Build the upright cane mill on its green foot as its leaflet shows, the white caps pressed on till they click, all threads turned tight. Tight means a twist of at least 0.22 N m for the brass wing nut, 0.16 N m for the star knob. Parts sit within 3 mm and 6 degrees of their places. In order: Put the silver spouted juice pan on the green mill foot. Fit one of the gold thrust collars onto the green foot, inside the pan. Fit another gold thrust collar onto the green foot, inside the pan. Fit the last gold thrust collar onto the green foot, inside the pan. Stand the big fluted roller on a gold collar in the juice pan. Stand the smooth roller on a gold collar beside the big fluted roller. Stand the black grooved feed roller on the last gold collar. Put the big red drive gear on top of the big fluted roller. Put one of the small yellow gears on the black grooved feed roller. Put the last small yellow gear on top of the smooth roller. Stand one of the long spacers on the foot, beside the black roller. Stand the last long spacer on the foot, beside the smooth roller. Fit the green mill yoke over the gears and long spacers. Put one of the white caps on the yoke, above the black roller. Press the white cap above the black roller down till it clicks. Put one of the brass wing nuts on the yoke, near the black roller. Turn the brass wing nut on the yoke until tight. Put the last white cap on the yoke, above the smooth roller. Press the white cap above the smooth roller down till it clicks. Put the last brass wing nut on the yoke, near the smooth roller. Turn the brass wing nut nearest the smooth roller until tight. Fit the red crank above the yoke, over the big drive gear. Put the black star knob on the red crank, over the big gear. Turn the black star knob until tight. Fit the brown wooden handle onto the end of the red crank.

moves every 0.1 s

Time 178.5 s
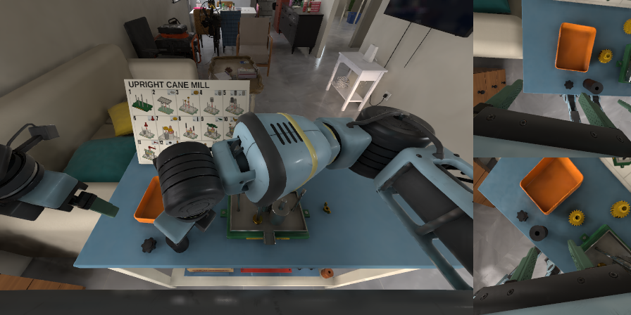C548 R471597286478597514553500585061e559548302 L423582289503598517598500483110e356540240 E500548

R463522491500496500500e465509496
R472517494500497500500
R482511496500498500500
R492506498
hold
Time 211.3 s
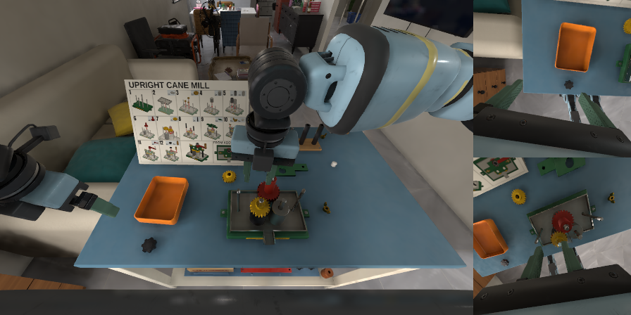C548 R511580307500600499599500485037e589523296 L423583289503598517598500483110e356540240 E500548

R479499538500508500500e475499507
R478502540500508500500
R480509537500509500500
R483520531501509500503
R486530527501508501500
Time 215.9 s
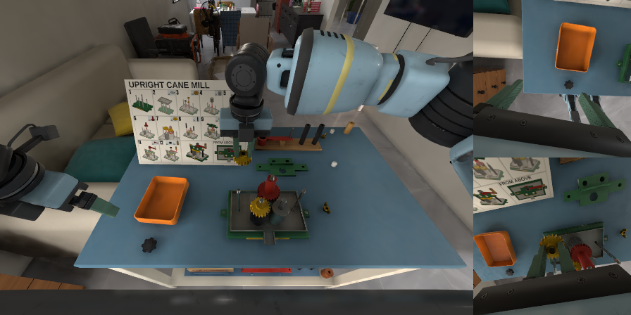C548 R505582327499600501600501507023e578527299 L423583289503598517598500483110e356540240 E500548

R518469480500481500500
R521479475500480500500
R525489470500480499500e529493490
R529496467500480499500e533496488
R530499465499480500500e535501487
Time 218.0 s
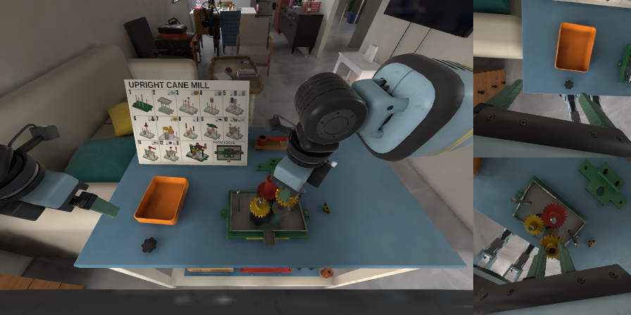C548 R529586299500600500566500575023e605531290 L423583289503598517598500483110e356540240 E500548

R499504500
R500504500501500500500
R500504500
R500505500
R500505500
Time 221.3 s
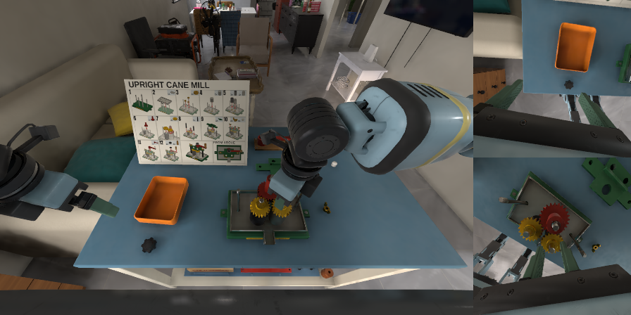C548 R528592299501600501566499575031e605535290 L423583289503598517598500483110e356540240 E500548

R506471512500505501500e506482494
R510474521501508502503
R514482530502511502500
R517488536502514502500
R517493539502514502500
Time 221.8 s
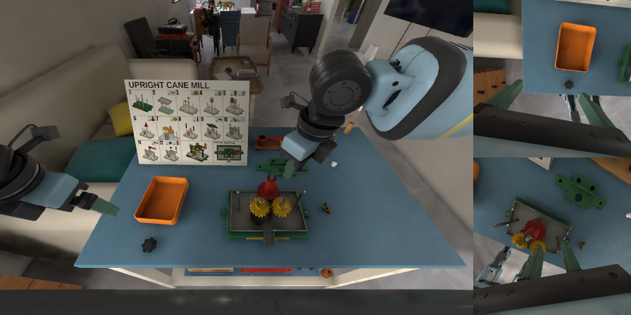C548 R535582314498600504580500561034e609530287 L423583289503598517598500483110e356540240 E500548

R517497539503514502500
R517500538503514502500
R518501539503514502503e503500498
R518503539503514501500
R519505540504515501500
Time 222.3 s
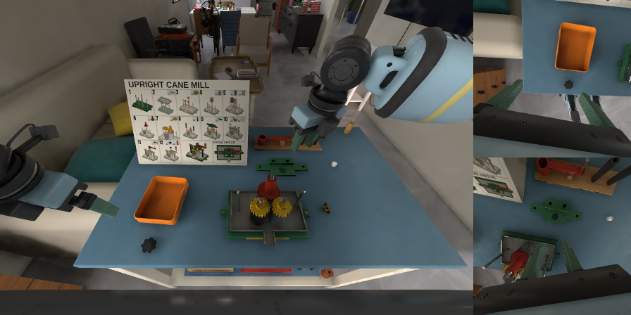C548 R545582335496599510593500538037e611531286 L423582289503598517598500483110e356540240 E500548

R519507540504515501500
R519509539504515501500
R518510540504515501500
R518510539504515501500e490502507
R519510539503515500500
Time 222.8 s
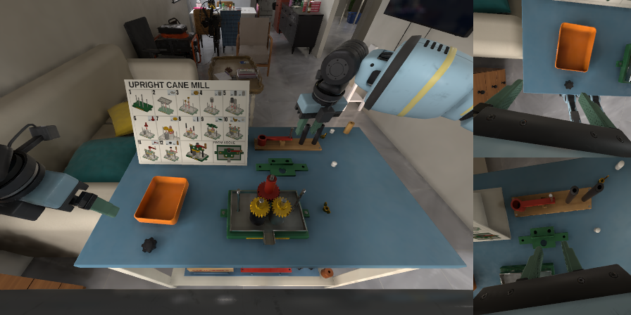C548 R556587357499599517600500509037e608535289 L423583290503598517598500483110e356541240 E500548

R519509540504515500500
R518511539504514500500
R518510539504514500500
R518510539504514500500
R517509536504513500500
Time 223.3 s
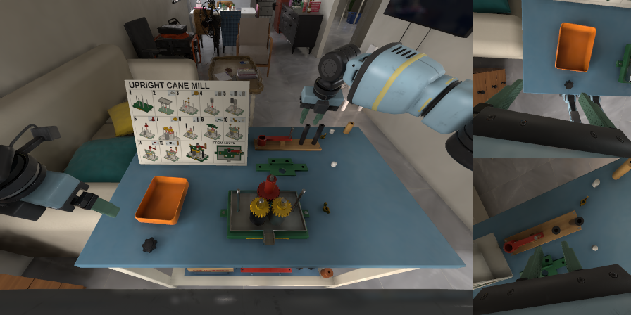C548 R566593378504597523598500483037e597539295 L423583290503598517598500483110e356540240 E500548

R512506527503510499500
R508504517502507499500
R503502508
hold
hold
hold
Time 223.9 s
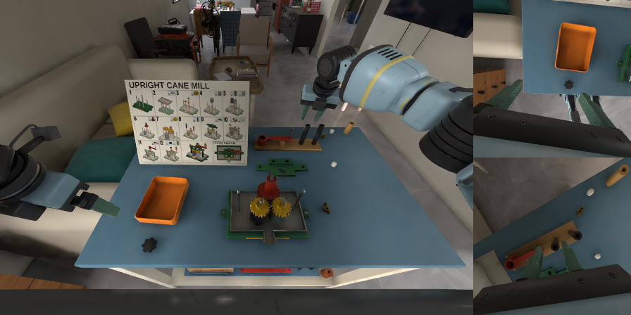C548 R569594384507597525597500475037e590540298 L423583290503598517598500483110e356540240 E500548

hold
R501504501
R502509501
R502515500
R502519500
R501521500e501507499
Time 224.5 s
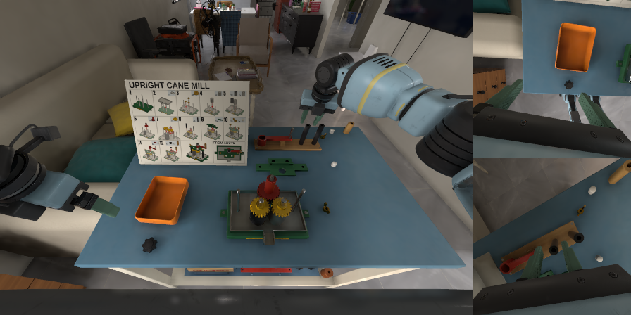C548 R570600385507597525597500475037e590544298 L423583290503598517598500483110e356540240 E500548

R500519500
R500513500
R500507500
R500504500
hold
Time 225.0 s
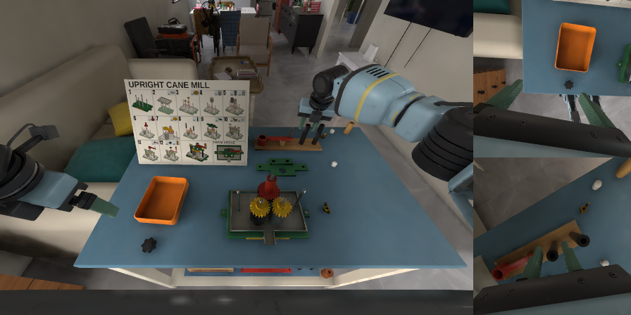C548 R570606384507597525597500475037e590545297 L423583289503598517598500483110e356540240 E500548

R500500500
R500500500500500500463
hold
hold
hold
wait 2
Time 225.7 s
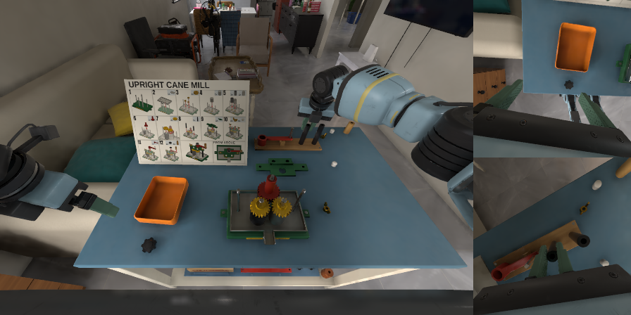C548 R570606384507597525597500475018e590545298 L423583289503598517598500483110e356540240 E500548

R500494500
R500487499
R500476499
R499468499500500501500
R495467494500497501500
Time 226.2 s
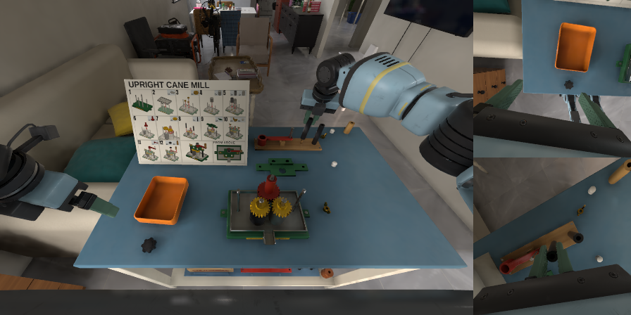C548 R570596384507597525597500475018e591541297 L423583289503598517598500483110e356540240 E500548

R489472487500494500500
R481479479500490500500e518485491
R474484472500486500500
R472488468500485500500
R470489467500484500500
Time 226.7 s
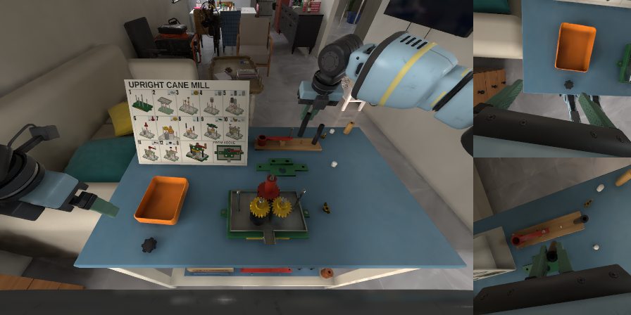C548 R559586372501596526600500495018e600535293 L423583289503598517598500483110e356540240 E500548

R470489467500484500500
R469489466500484500500
R470489466500484500500e506493496
R469490466499483500500e503492497
R470489467499484500500e501493498
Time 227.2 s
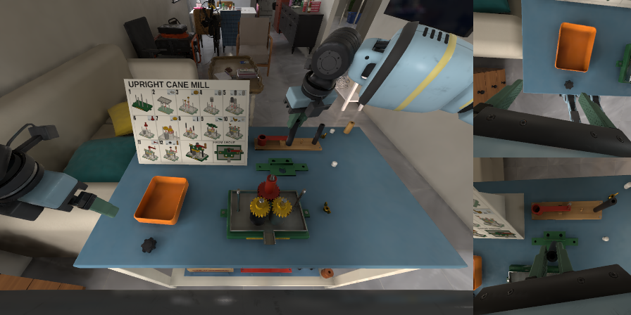C548 R542580354494596526597500525018e605531290 L423582289503598517598500483110e356540240 E500548

R470488467500484500500e498493500
R470490466500484500500e498493500
R470490467500483500500
R470488467500483500500
R470489466500484500500
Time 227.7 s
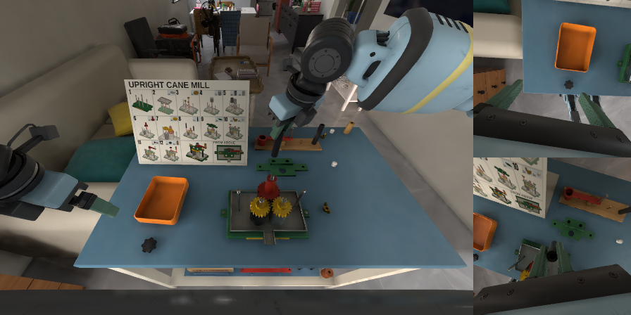C548 R526574335486596523584499554018e603528290 L423583289503598517598500483110e356540240 E500548

R470489466500484500500
R470490466500484500500
R470489467499484500500e486490505
R470489467499484500500
R471490467500484500500
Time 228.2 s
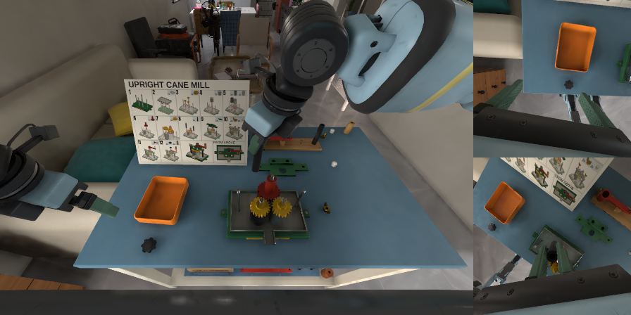C548 R509568317480597517564499576018e596523293 L423583289503598517598500483110e356540240 E500548

R473492469500486500500
R480499477500489500500
R487504485500493501500
R494507493500497501500
R498507498500499500500
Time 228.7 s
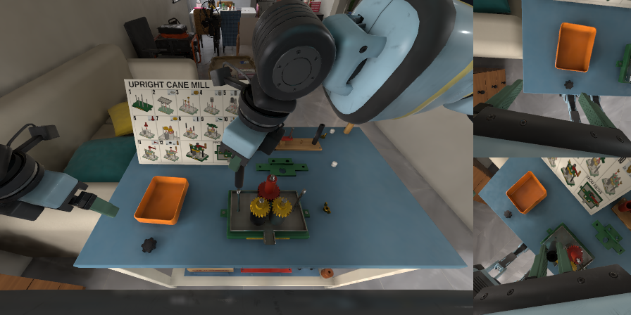C548 R500567306477596514550499587018e589523295 L423583289503598517598500483110e356540240 E500548

R500505500
hold
hold
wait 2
R500501501
R499503501500500499500
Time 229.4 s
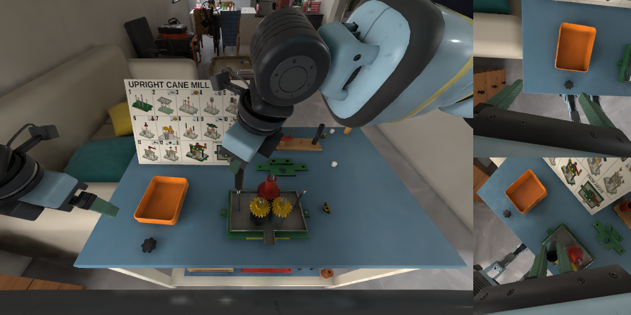C548 R500569306478596514550499587018e589524296 L423583289503598517598500483110e356540240 E500548

R499505501
R500505501499500499500
R500505500
R500505500
R500505500
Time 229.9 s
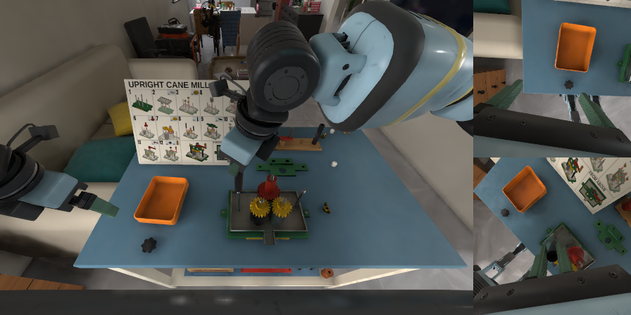C548 R499572306479597513550499587018e588525296 L423583289503598517598500483110e356540240 E500548

R500505500
R500505500
R500505500
R500505500
R500504500
